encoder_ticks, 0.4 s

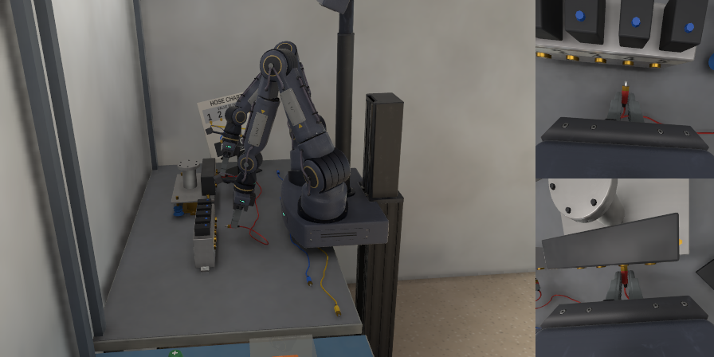R joints -109 -28 -119 128 -54 30 28, 383 -263 959, 28 25 -93, 0 -97 -26, 11. L joints -60 47 -37 134 12 2 18, 343 77 912, 27 0 -96, 1 -100 0, 11. Torso joints 582. Base. Camera 319 1676 1715, -5 -92 -38, -100 7 -3
810,1729,689,3505,1429,2390,2368,11,1370,2578,1632,3577,2189,2075,2257,11,582,0,0,2048

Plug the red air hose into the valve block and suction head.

814,1731,692,3507,1433,2393,2364,0,1374,2576,1628,3568,2186,2084,2254,0,582,0,0,2048
